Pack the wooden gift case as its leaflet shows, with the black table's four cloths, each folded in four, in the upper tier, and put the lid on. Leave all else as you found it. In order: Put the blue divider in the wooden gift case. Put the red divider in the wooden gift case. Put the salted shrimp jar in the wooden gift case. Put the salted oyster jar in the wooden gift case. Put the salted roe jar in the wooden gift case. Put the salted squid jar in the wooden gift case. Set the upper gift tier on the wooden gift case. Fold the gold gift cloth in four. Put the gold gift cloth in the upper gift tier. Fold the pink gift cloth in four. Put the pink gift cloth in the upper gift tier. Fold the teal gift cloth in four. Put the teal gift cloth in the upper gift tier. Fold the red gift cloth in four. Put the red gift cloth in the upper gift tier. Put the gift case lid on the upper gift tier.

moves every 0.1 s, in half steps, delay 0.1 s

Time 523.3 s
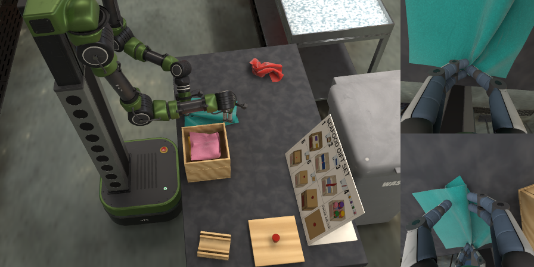C555 R506882537501600506477506403030t500462645i512508646m488508647e416821503 L456888551501600500511500401000t500506647i512495647m488493647e380823613

R497532497
R499528497
R498520499
hold
R497504501
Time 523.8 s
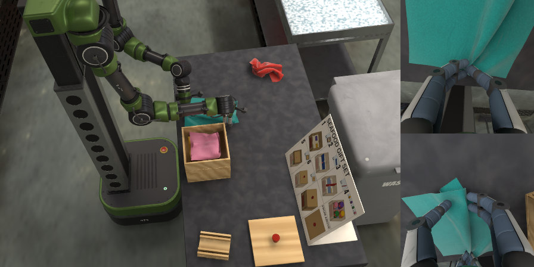C555 R506888536501600505477506403030t500462645i512508646m488508647e416820503 L456888551501600500511500401000t500506647i512495647m488493647e380823613

hold
hold
R498500499
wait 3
Rt500501500
Rt500517501
Rt500514503
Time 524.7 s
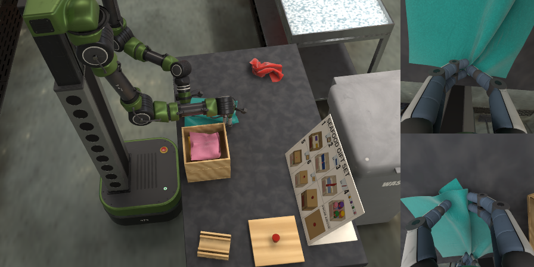C555 R506889536501600506477506403029t500462645i512508646m488508647e416820503 L456888551501600500511500401000t500506647i512495647m488493647e380823613

Rt500514502
Rt500516499
Rt500516498
hold
Rt500507499
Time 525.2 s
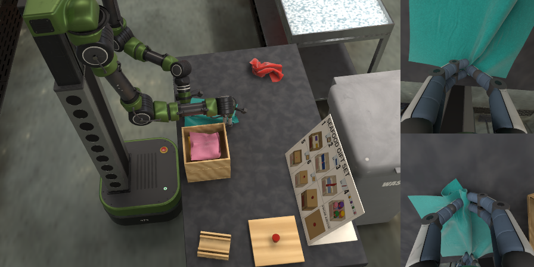C555 R506889536501600506477506403006t500486646i512509647m488508647e416820503 L456888551501600500511500401000t500506647i512495647m488493647e380823613

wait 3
Rt500502499i500497499m500497499
Ri500494499m500494499
hold
Ri500494500m500495500
Ri500493499m500494499
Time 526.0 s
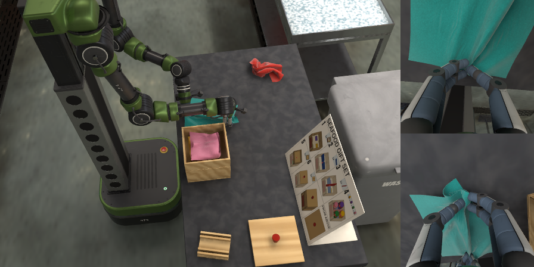C555 R506889536501600506477506403002t500488646i512508647m488506647e416820503 L456888551501600500511500401000t500506647i512495647m488493647e380823613

Rt500502499i500492499m500494499
Rt500504498i500496498m500496498
Rt500508497i500496497m500494497
Rt500511496i500495497m500491496
Ri500494497
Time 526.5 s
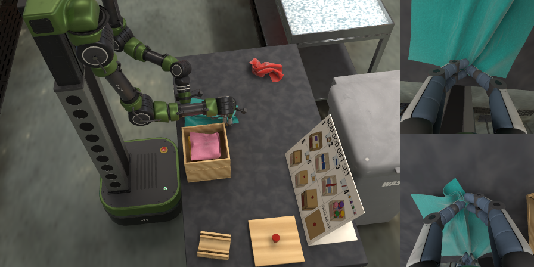C555 R506889536501600505477506403000t500490645i512503646m488505647e416820503 L456888551501600500511500401000t500506647i512495647m488493647e380823613

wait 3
R499492502 L498494499500504500500
R499484502498498499500 L498486499500506500500
R499468504496496500500 L499470497499512502500
R499456504493496502500 L498458495499516502500
R498444506493496502500 L498448493499518502500
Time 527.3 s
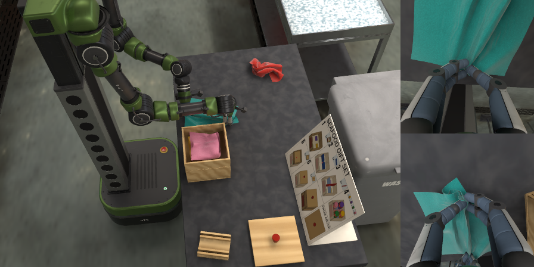C555 R506887536501600505478505402000t500491645i512503646m488503647e416820503 L456886551500600500508500400000t500506647i512495647m488493647e380823613

R498440506493494502500 L496444492500516500500
R493438508496492500500 L492442488500510500500
R492438510497488501500 L488442485
R490438511497488501500 L485442482499500502500
R490440511499486502500 L486442480499496502500
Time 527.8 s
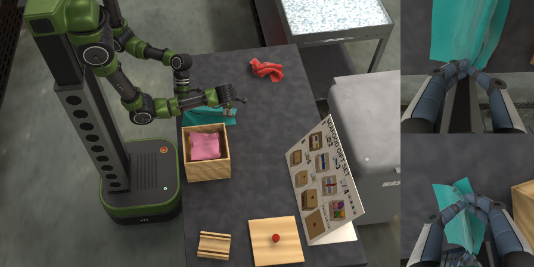C555 R505875538500600500483501401000t500491645i512503646m488503647e417820504 L455874549500600500498500400000t500506647i512495647m488493647e382823612

R488442510500486500500 L484442479500494500500
R485444512500484500500 L482442479500492500500
R480444514500482500500 L477444476500492500500
R474446518500478500500 L473446475500490500500
R472450519500476500500 L471452474500490500500
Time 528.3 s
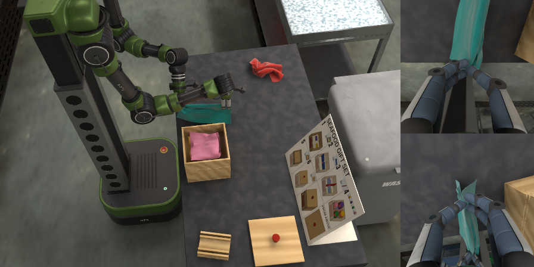C555 R503863540500600500493500400000t500491645i512503646m488503647e418820505 L452863545500600500502500400000t500506647i512495647m488493647e383823612

R472456519500478500500 L470456476500490500500
R477466515499482502500 L475466480500490500500
R483476513499488502500 L481476487
R489486507 L490488492
hold
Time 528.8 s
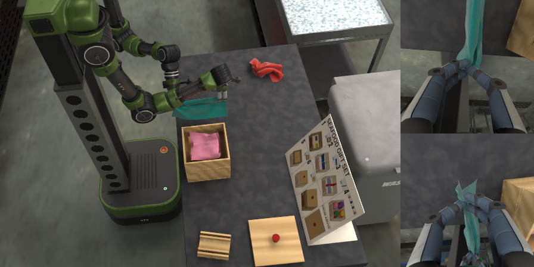C555 R498854544500600500508500400000t500491645i512503646m488503647e418820506 L447854540500600500509500400000t500506647i512495647m488493647e383823612

hold
L498498499
hold
hold
hold
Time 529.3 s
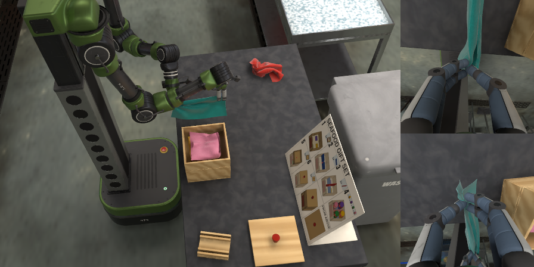C555 R497853544500600500510500401000t500491645i512503646m488503647e418820506 L446853539500600500510500400000t500506647i512495647m488493647e383823612

hold
hold
hold
hold
hold
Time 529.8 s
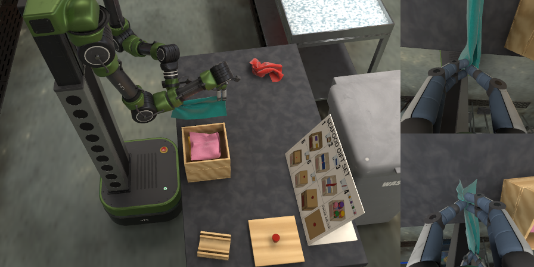C555 R497853544500600500510500400000t500491645i512503646m488503647e418820506 L446853539500600500510500400000t500506647i512495647m488493647e383823612

hold
hold
hold
hold
hold
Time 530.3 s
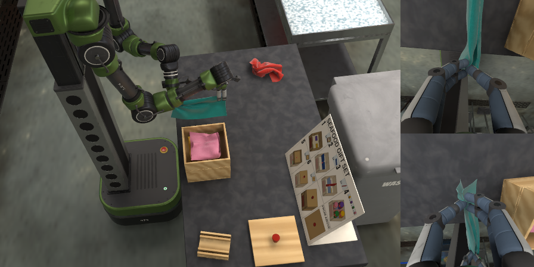C555 R497853544500600500510500400000t500491645i512503646m488503647e418820506 L446853539500600500510500400000t500506647i512495647m488493647e383823612

hold
hold
R497506501 L496508500
R495516502 L495516502500498500500
R491530512499498497500 L490532509
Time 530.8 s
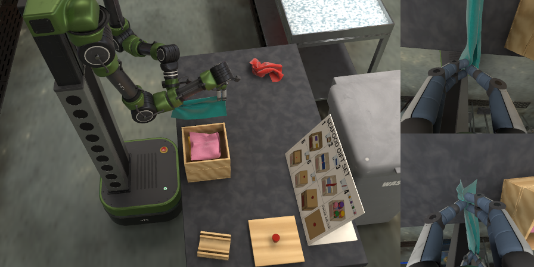C555 R497854544500600500510500400000t500491645i512503646m488503647e418820506 L446854539500600500510500400000t500506647i512495647m488493647e383823612

R487540523 L489540519498498499500
R485544539496498499500 L487546536494500498500
R485544552494500500500 L485544552492500499500
R487540564492500499500 L485542563492500499500
R488540568491500497500 L486540567490500498500
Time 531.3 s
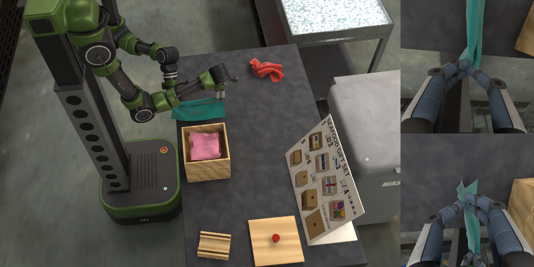C555 R495861550500600498511498401000t500491645i512503646m488503647e416820507 L444861544500600497510497401000t500506647i512495647m488493647e377822617

R488542568491500497500 L488544568490500498500
R488544566491500497500 L487546565490500498500
R489546564490500498500 L487548564490500498500
R488548562490500498500 L488548562490500498500
R490548562490500498500 L490550562490500498500
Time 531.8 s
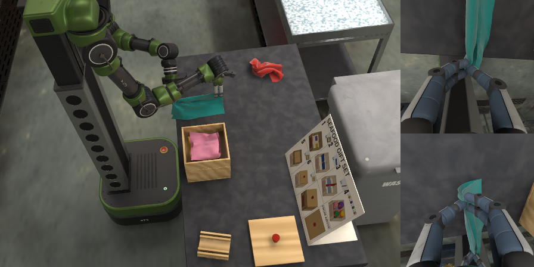C555 R493872565501599489511489401000t500491645i512503646m488503647e419819512 L442872560501599489510489401000t500506647i512495647m488493647e363819621

R490548562490500498500 L490550562490500498500
R489544564488500498500 L489548564488500498500
R489542564488500498500 L489544564488500498500
R488538566489500496500 L489540564488500498500
R491534560491500497500 L491534560488500498500
